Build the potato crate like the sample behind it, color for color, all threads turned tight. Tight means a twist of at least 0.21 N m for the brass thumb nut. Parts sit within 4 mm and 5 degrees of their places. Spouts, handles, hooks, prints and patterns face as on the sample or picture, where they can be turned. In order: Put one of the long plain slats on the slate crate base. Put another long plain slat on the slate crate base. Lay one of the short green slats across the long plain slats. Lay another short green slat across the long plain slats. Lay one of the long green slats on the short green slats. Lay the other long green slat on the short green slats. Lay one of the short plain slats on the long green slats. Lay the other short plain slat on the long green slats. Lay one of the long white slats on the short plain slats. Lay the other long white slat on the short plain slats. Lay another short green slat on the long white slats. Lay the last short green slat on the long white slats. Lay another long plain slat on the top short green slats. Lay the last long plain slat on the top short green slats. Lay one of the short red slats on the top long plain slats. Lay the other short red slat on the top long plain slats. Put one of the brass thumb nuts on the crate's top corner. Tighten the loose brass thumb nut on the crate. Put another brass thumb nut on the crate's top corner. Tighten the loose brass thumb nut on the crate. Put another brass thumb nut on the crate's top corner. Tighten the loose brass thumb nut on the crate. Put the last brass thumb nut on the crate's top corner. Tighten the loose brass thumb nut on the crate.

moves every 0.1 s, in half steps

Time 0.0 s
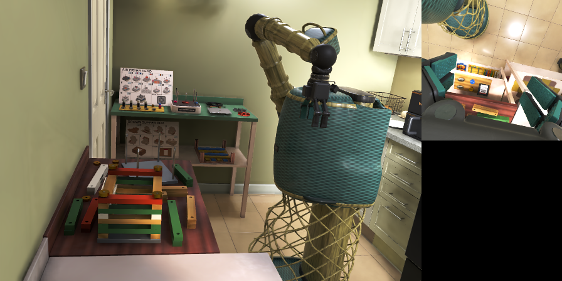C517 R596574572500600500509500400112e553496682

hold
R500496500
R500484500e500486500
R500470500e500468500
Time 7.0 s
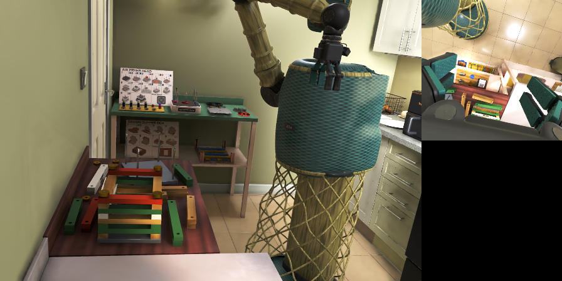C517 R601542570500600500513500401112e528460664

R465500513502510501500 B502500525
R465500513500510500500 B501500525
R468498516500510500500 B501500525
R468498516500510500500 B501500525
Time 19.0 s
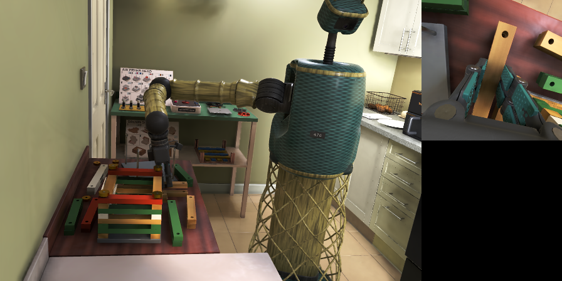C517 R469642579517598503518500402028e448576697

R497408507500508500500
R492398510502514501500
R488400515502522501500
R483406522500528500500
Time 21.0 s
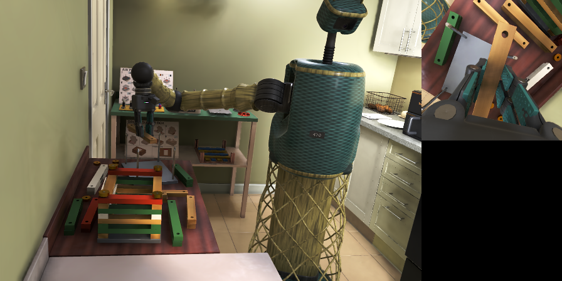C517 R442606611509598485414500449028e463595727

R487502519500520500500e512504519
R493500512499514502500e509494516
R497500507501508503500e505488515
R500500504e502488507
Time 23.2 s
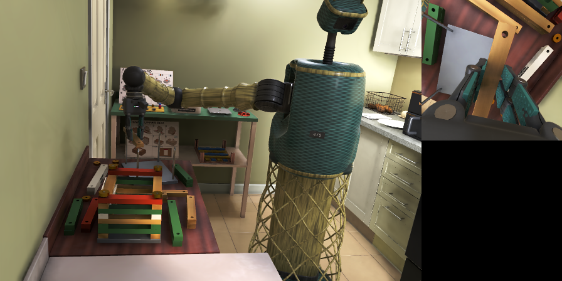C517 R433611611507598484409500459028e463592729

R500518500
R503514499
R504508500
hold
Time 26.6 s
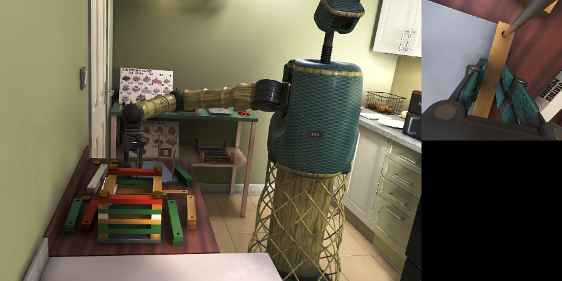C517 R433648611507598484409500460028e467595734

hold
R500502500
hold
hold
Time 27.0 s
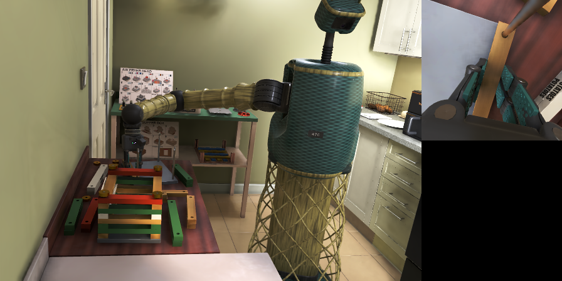C517 R433649611507598484408500460028e467595734

R501502498502500501511
hold
R500502500
hold
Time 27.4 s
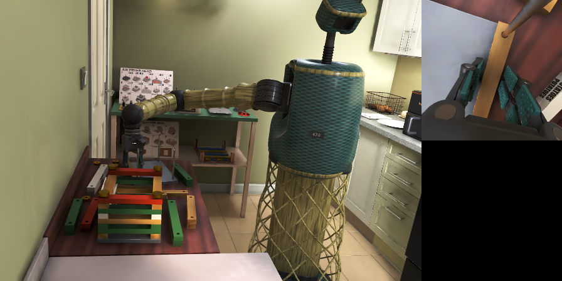C517 R433649611507599485408500460039e467595734

R502494501500500500497
R500482500
R500464500
R502440501
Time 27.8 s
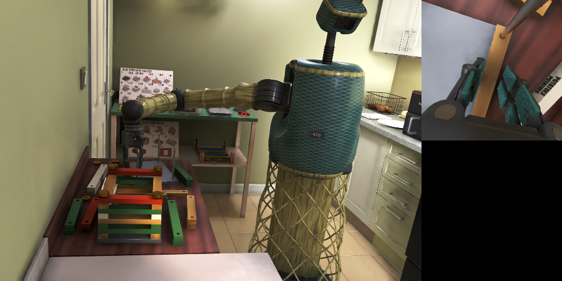C517 R433643611507599484408500460036e467595734

R503420499500498500500
R505402491500494500500
R509396482500488500500
R514404467499478502500
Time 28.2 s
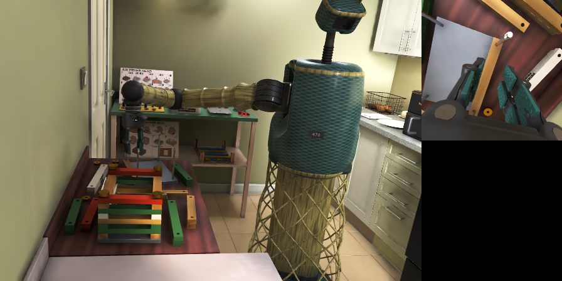C517 R433622609508598484411500454036e464593731

R521418455499468502500
R524440447500464500500
R523458445499462502500
R522472446499462502500
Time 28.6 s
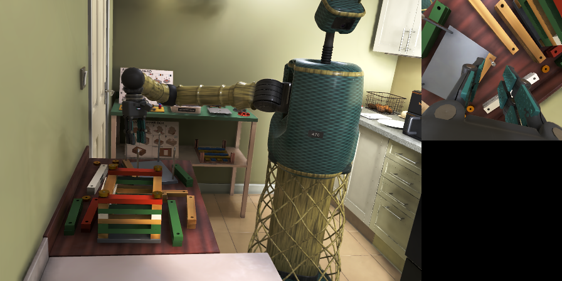C517 R437610597511598486428498431036e457586719

R523482451499462502500
R520490452499462502500
R520496452497462501500
R520504452498464499500
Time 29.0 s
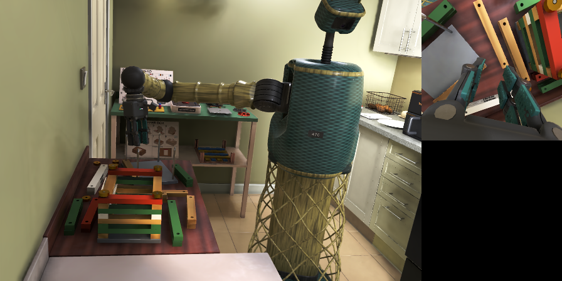C517 R441608587514598489450497413036e452579709

R519510454497464501500
R519516456497462501500
R518522458497462501500
R515528459497464501500
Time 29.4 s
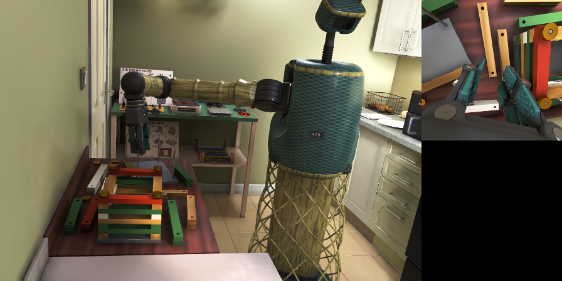C517 R445612577516598492477496403036e449574700

R515532459498464499500
R515536461498462499500
R514538463497464501500
R511536470497470501500
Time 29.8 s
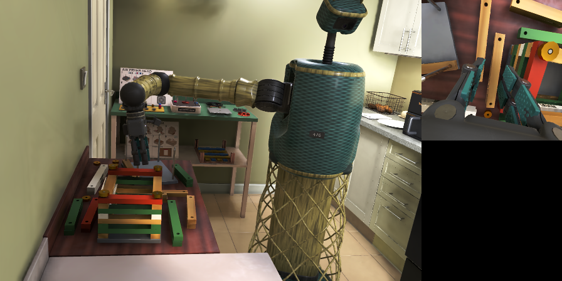C517 R448620568517598496505495400036e446569691

R509530476498476499500
R506522485498484499500
R504514489498490499500
R502508494500494500500
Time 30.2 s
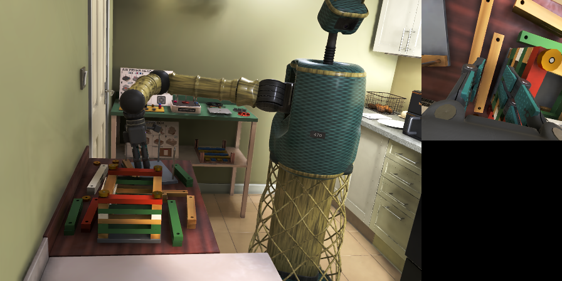C517 R449624565518598497516494401036e446567687

R501504496500496500500
hold
hold
R504498501499500502500
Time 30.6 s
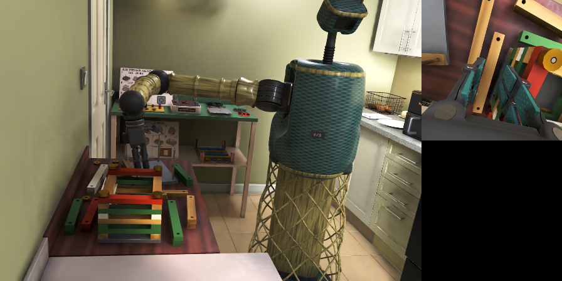C517 R449625564519598497517494402036e445566686

hold
R504502500
R505514498
R507534498
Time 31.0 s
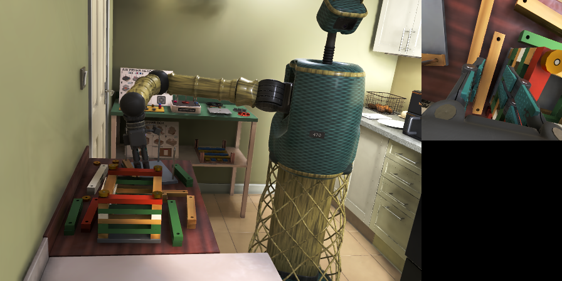C517 R449627564518598497517494402036e445566686

R511556498
R511568498
R507570498
R503560497
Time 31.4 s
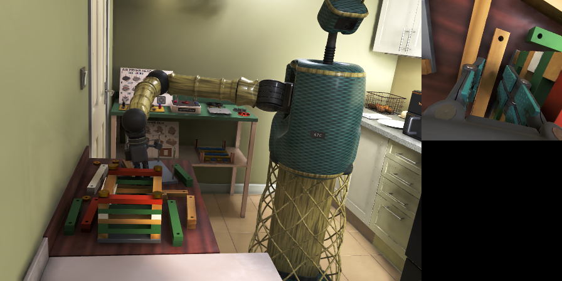C517 R451642564518598497518494402036e445567684

R503544499
R500528500
R502516501
R503508499
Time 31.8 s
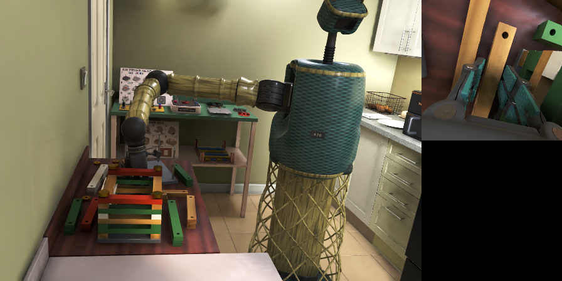C517 R451648564518598497517494402036e445567683

hold
hold
R504498501500500500464
hold
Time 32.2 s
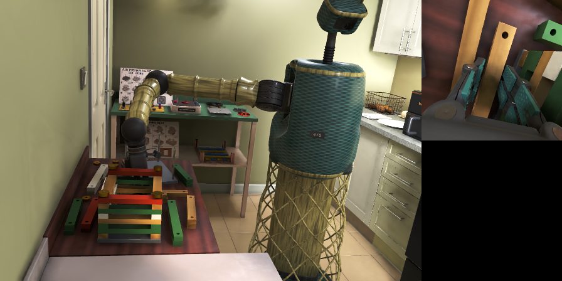C517 R451648563518598497517494402030e445567683

hold
hold
hold
hold
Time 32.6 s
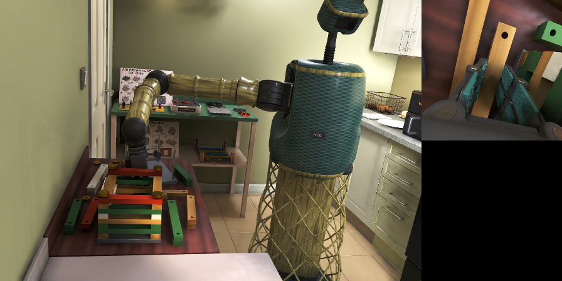C517 R451648563518598497517494402028e445567683

R500484500
R500468500
R501446503500502500500
R504428506500504500500
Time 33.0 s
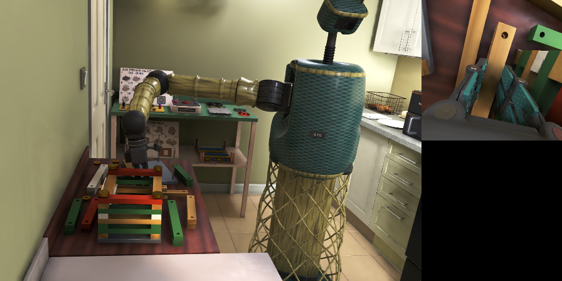C517 R451640564518598497516494402028e445567684

R506410513500510500500
R508402520502516501500
R510408531502524501500
R511420540500532500500
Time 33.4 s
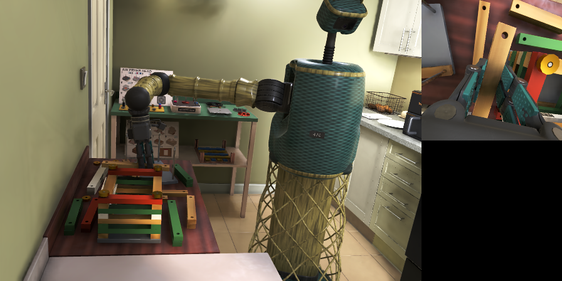C517 R452620569517598494501494400028e446569691

R510436547500536500500
R512450549503536499500
R512462549503536499500e513522550
R511470551500538500500e518526556
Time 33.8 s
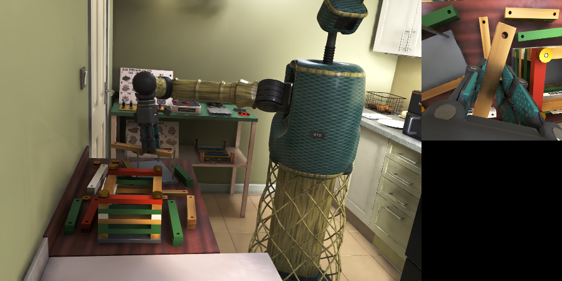C517 R454610580515598489474494404028e450575703

R511476557500538500500
R511478557501536498500
R512484558501536498500
R512490560502536501500
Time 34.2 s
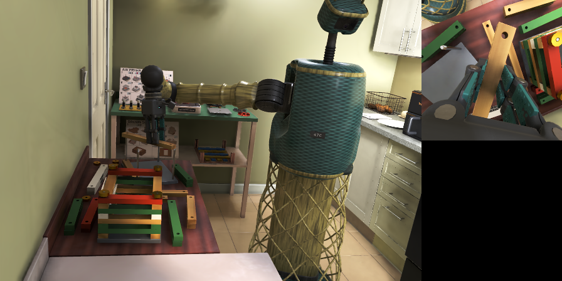C517 R457606593512598485448493415028e455583715

R513492562502536501500
R513494562500536500500
R513498562500536500500
R515500563503536499500
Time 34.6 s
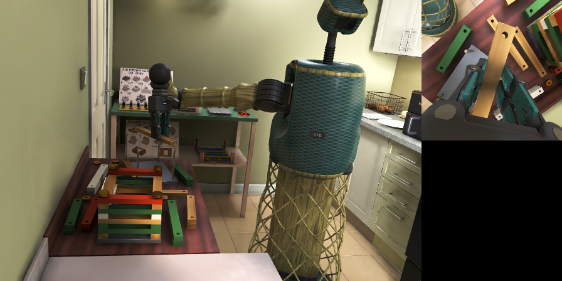C517 R460605607507598483426493433028e462592727

R515502563503536499500
R514504561500534500500
R512506554500528500500e538512553
R509506544500522500500e532486551
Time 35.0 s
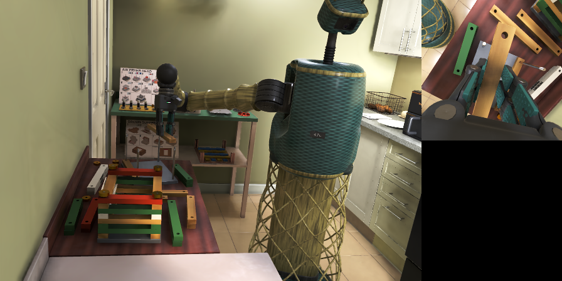C517 R462606619503598481412493452028e471598739

R506504530503516499500
R506500519503510499500
R502500511500506500500
R502500507500504500500
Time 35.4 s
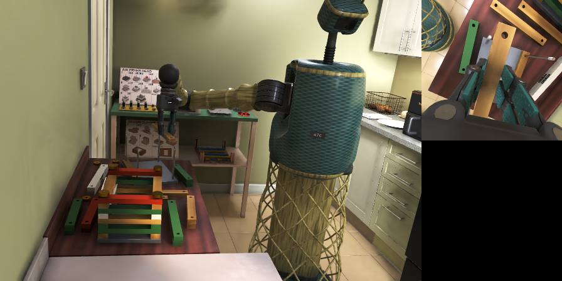C517 R463607624502598481409494459028e475597744

R502500505
hold
hold
hold
R511502504
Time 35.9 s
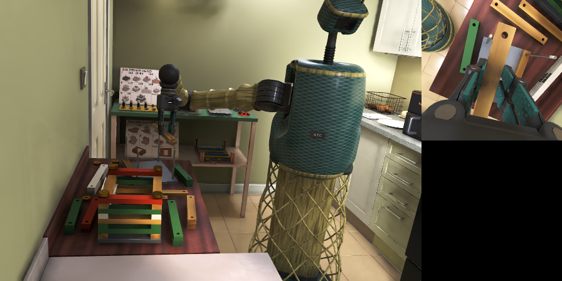C517 R463607624502598482409494460028e475597744

R521508508
R522516508
R517522506
R509522504
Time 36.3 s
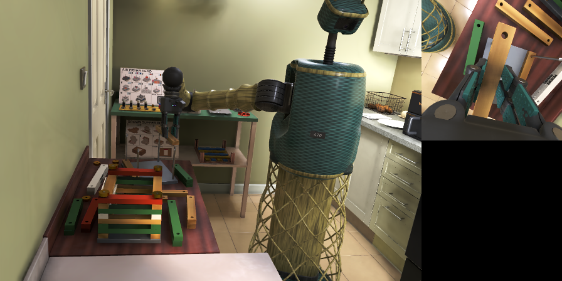C517 R467611626502598482409494460028e478599747

R504520501
R502516501
R500510500
R500504500
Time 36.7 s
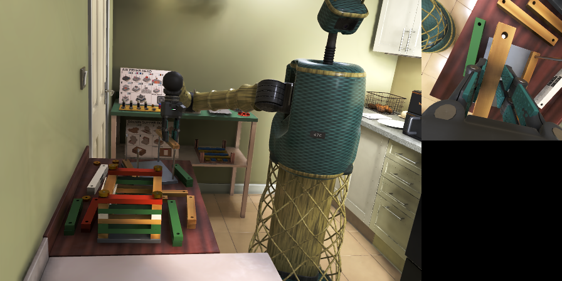C517 R467615626502598482409494460028e479600748

hold
R503500499
hold
R503498499501500503500
R504500500502500507500
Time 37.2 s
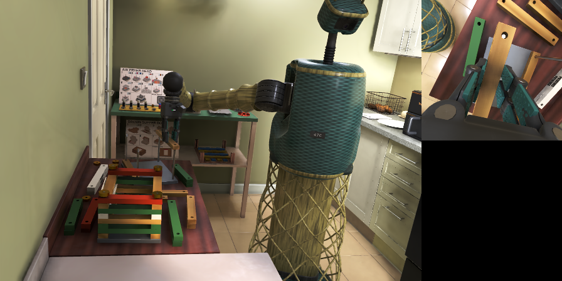C517 R467615626501598482409494460028e479599748

R507506498503500510500
R504518500
R502530501500500500500
R500542500498500493500
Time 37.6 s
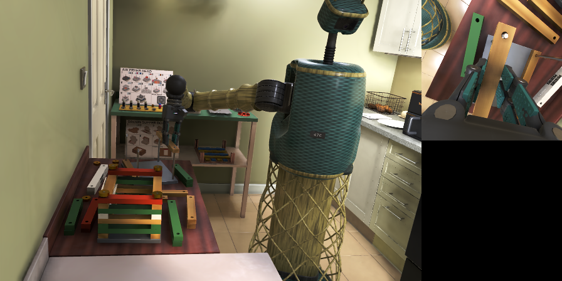C517 R468618626497598483409490460028e480599749

R497548501499500491500
R499552502498500493500
R500556500
R500558500
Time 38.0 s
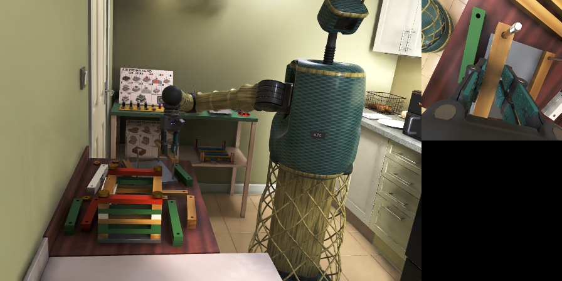C517 R467631626502598482409494460028e483601752

R502558501
R502556501
R502552501
R502542501
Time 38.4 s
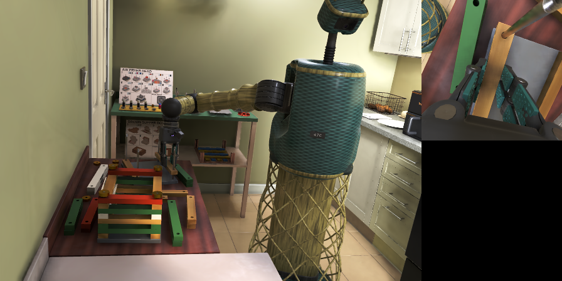C517 R467643626502598482409494460028e485602754

R502530501
R500518500
R500510500
hold
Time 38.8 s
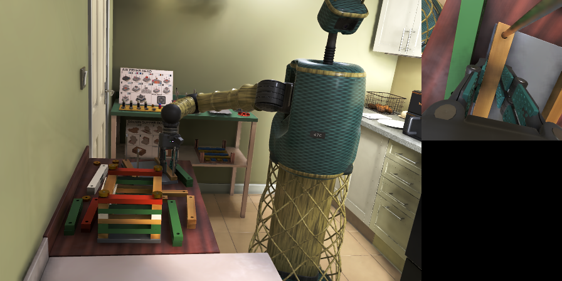C517 R467649626502598482409494460028e486602755

hold
R503500499500500500511
hold
hold
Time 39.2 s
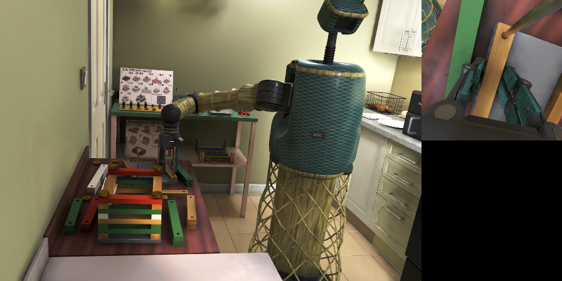C517 R467649626502598482409494460039e486602755

hold
R500496500
R500486500
R500472500500500500503
